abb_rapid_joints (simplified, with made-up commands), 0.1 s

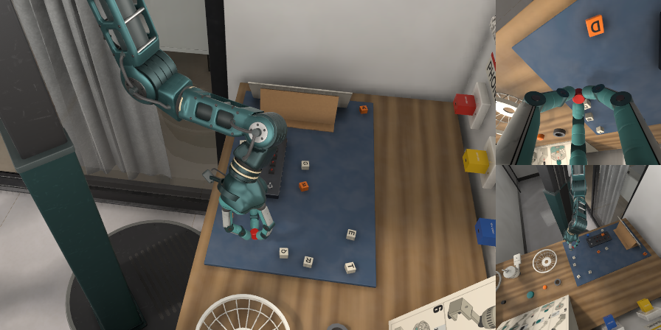R joints 62 8 84 -35 -104 -54, 191 -349 58, 7 -23 -97, 99 -14 10, 14, tips 0 -14 152, 13 8 152, -14 8 152. Torso joints 811. Base. Camera -122 -846 932, 34 57 -75, 85 -53 -1
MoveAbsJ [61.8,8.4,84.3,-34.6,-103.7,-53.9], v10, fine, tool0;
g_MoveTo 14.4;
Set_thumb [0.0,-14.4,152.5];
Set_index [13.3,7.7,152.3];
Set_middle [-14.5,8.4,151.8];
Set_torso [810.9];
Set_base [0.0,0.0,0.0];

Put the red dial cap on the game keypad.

MoveAbsJ [53.2,-7.0,99.9,-38.5,-88.9,-42.3], v800, fine, tool0;
g_MoveTo 0.0;
Set_thumb [0.0,-5.9,148.5];
Set_index [2.8,1.2,146.8];
Set_middle [-5.0,2.9,147.3];
Set_base [-0.2,0.0,0.0];
